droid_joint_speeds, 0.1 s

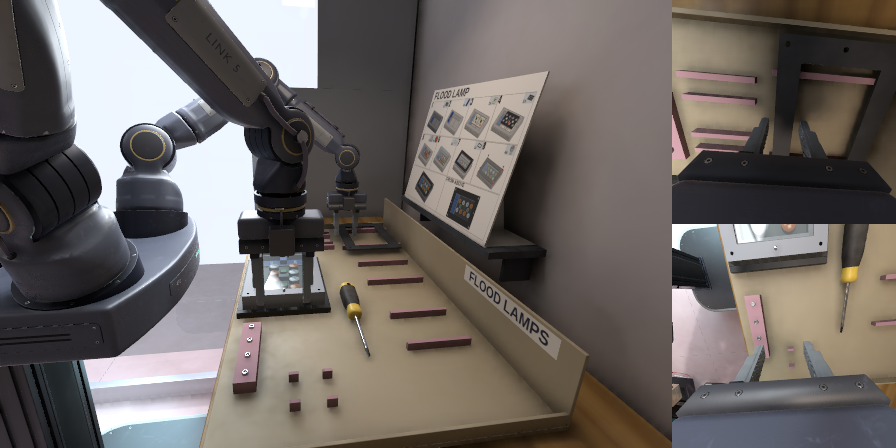R joints 22 22 25 123 -42 46 -56, 367 -228 120, 0 0 -100, 100 0 0, 55. L joints 15 51 10 80 -36 52 -76, 553 277 39, 0 0 -100, 100 0 0, 42. Torso joints 529. Base. Camera 369 -672 365, 15 94 -30, 99 -15 2

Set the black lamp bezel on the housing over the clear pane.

[0.01, -0.01, 0.00, 0.01, 0.01, 0.00, -0.01, 0.50, 0.00, 0.02, -0.01, 0.01, -0.01, -0.04, 0.01, 0.61, 0.000, 0.000, 0.000, 0.00]
